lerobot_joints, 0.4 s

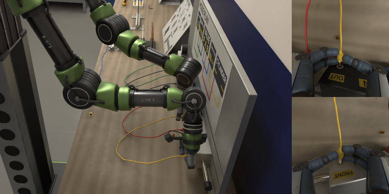R joints 6 17 79 -27 -90 -102, 576 -295 78, -1 21 -98, -8 97 21, 6, tips 0 -12 127, 12 11 130, -12 11 130. L joints -33 36 49 -24 -99 -61, 576 -82 78, -2 -21 -98, 6 98 -21, 6, tips 0 12 128, 12 -11 130, -12 -12 130. Torso joints 733. Base. Camera 403 -996 826, 3 81 -58, 100 1 5
{"right_j1.pos": 5.9, "right_j2.pos": 17.5, "right_j3.pos": 79.3, "right_j4.pos": -27.4, "right_j5.pos": -90.4, "right_j6.pos": -102.1, "right_grip.pos": 5, "right_thumb_x.pos": 0.0, "right_thumb_y.pos": -12.5, "right_thumb_z.pos": 127.3, "right_index_x.pos": 11.5, "right_index_y.pos": 10.9, "right_index_z.pos": 129.6, "right_middle_x.pos": -11.5, "right_middle_y.pos": 11.0, "right_middle_z.pos": 129.8, "left_j1.pos": -33.3, "left_j2.pos": 36.4, "left_j3.pos": 49.2, "left_j4.pos": -24.3, "left_j5.pos": -99.4, "left_j6.pos": -61.5, "left_grip.pos": 5, "left_thumb_x.pos": 0.0, "left_thumb_y.pos": 11.8, "left_thumb_z.pos": 127.7, "left_index_x.pos": 11.5, "left_index_y.pos": -11.0, "left_index_z.pos": 129.9, "left_middle_x.pos": -11.5, "left_middle_y.pos": -11.6, "left_middle_z.pos": 129.8, "t1.pos": 733.1, "forward.pos": 0.0, "left.pos": 0.0, "turn_left.pos": 0.0}

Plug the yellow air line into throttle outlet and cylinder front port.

{"right_j1.pos": 5.7, "right_j2.pos": 20.3, "right_j3.pos": 75.0, "right_j4.pos": -27.4, "right_j5.pos": -89.1, "right_j6.pos": -101.5, "right_grip.pos": 0, "right_thumb_x.pos": 0.0, "right_thumb_y.pos": -1.5, "right_thumb_z.pos": 120.4, "right_index_x.pos": 11.5, "right_index_y.pos": 1.4, "right_index_z.pos": 124.2, "right_middle_x.pos": -11.5, "right_middle_y.pos": 1.6, "right_middle_z.pos": 124.3, "left_j1.pos": -32.4, "left_j2.pos": 40.2, "left_j3.pos": 42.4, "left_j4.pos": -24.3, "left_j5.pos": -96.3, "left_j6.pos": -61.0, "left_grip.pos": 0, "left_thumb_x.pos": 0.0, "left_thumb_y.pos": 0.7, "left_thumb_z.pos": 120.7, "left_index_x.pos": 11.5, "left_index_y.pos": -0.5, "left_index_z.pos": 124.0, "left_middle_x.pos": -11.5, "left_middle_y.pos": -0.9, "left_middle_z.pos": 124.3, "t1.pos": 733.1, "forward.pos": -0.3, "left.pos": 0.0, "turn_left.pos": 0.0}
